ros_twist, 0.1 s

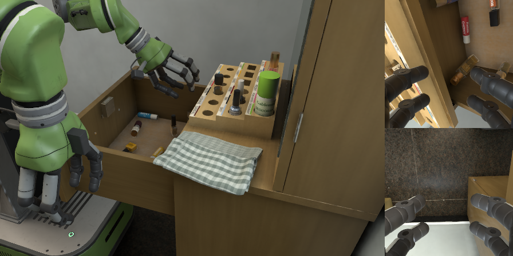R 451 -362 207, 0 0 -100, 0 100 0, 50, tips 18 -33 147, 18 33 147, -18 33 147, -18 -33 147. L 492 60 198, 63 23 -74, -77 25 -58, 46, tips 18 31 147, 18 -31 146, -18 -30 146, -18 30 146. Base. Camera 725 -613 564, -24 78 -57, 95 30 1

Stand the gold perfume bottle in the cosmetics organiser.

right_twist: {linear: {x: 0.000, y: 0.000, z: 0.000}, angular: {x: 0.00, y: 0.00, z: 0.00}}
right_gripper: {position: 0.050}
right_thumb: {thumb_x: 0.000, thumb_y: 0.000, thumb_z: 0.000}
right_index: {index_x: 0.000, index_y: 0.000, index_z: 0.000}
right_middle: {middle_x: 0.000, middle_y: 0.000, middle_z: 0.000}
right_ring: {ring_x: 0.000, ring_y: 0.000, ring_z: 0.000}
left_twist: {linear: {x: -0.007, y: 0.038, z: -0.136}, angular: {x: 0.98, y: 0.20, z: -0.46}}
left_gripper: {position: 0.045}
left_thumb: {thumb_x: 0.000, thumb_y: 0.000, thumb_z: 0.000}
left_index: {index_x: 0.000, index_y: 0.000, index_z: 0.000}
left_middle: {middle_x: 0.000, middle_y: 0.000, middle_z: 0.000}
left_ring: {ring_x: 0.000, ring_y: 0.000, ring_z: 0.000}
cmd_vel: {linear: {x: 0.000, y: 0.000}, angular: {z: 0.00}}
